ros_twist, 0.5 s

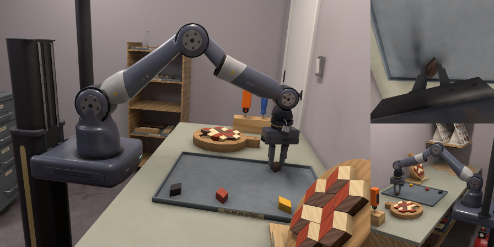R 655 87 31, 0 1 -100, -95 -31 0, 28. Base. Camera 513 -855 404, -17 95 -27, 98 19 4

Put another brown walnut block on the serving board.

twist: {linear: {x: -0.003, y: 0.001, z: 0.061}, angular: {x: 0.00, y: 0.00, z: 0.17}}
gripper: {position: 0.000}
cmd_vel: {linear: {x: 0.000, y: 0.000}, angular: {z: 0.000}}
